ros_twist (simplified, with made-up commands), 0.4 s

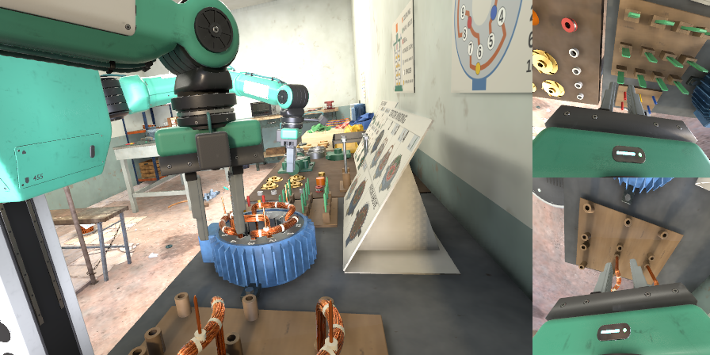R 602 -250 988, -3 -2 -100, 89 46 -4, 32. L 594 339 923, -14 0 -99, -1 -100 1, 21. Base. Camera 749 -571 1122, -25 94 -23, 97 22 -13

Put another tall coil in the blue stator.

right_twist: {linear: {x: 0.035, y: -0.170, z: 0.000}, angular: {x: 0.00, y: 0.04, z: -0.73}}
right_gripper: {position: 0.032}
left_twist: {linear: {x: 0.000, y: -0.001, z: 0.001}, angular: {x: 0.00, y: 0.00, z: 0.00}}
left_gripper: {position: 0.021}
cmd_vel: {linear: {x: 0.000, y: 0.000}, angular: {z: 0.000}}
